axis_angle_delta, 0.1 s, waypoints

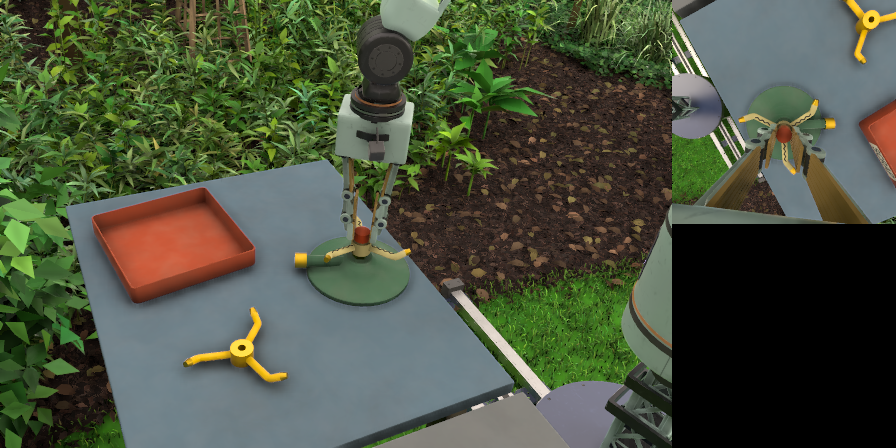R 479 527 107, 0 0 -100, 76 64 0, 28. Base. Camera -197 1253 833, 58 -56 -59, -66 -75 7

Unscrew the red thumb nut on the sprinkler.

position: 0.0 0.0 0.0; rotation: 0.00 0.00 1.00 29.2; gripper: 0.0
base: 0.0 0.0 0.0
